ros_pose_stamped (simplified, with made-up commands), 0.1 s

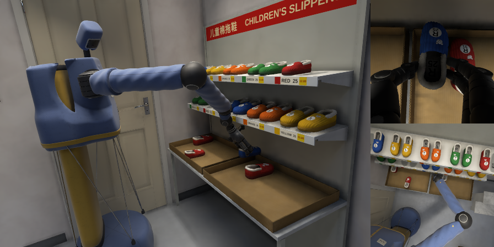R 930 -308 136, 49 4 -87, 7 -100 0, 54, tips 0 -38 176, 15 39 178, -15 38 178. Base. Camera 171 -1548 729, 27 93 -26, 95 -31 -9
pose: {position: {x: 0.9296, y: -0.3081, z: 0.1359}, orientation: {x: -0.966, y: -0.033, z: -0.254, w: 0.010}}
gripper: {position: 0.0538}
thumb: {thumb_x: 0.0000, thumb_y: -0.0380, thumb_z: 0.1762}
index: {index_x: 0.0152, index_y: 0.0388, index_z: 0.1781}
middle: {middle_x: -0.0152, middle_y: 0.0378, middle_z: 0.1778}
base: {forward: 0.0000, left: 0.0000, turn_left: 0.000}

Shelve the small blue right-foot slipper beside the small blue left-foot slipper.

pose: {position: {x: 0.9276, y: -0.3057, z: 0.1360}, orientation: {x: -0.967, y: -0.027, z: -0.254, w: 0.009}}
gripper: {position: 0.0388}
thumb: {thumb_x: 0.0000, thumb_y: -0.0200, thumb_z: 0.1716}
index: {index_x: 0.0152, index_y: 0.0244, index_z: 0.1752}
middle: {middle_x: -0.0152, middle_y: 0.0245, middle_z: 0.1750}
base: {forward: 0.0001, left: 0.0000, turn_left: 0.000}
